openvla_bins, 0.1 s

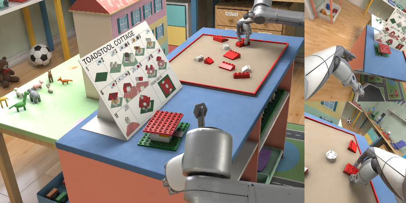R 446 -295 1920, 7 88 47, -41 -41 82, 13, tips 16 32 134, 18 73 135, 7 48 68, -11 46 60. L 105 144 854, 53 16 84, 81 -40 -43, 104, tips 9 10 133, 25 -112 135, 6 -113 135, -11 -113 131. Base. Camera 716, -7 -88 -48

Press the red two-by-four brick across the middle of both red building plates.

125 121 122 128 127 128 0 128 128 128 128 128 128 128 128 128 128 128 128 128 128 128 128 128 128 255 128 128 128 128 128 128 128 128 128 128 128 128 128 128 128
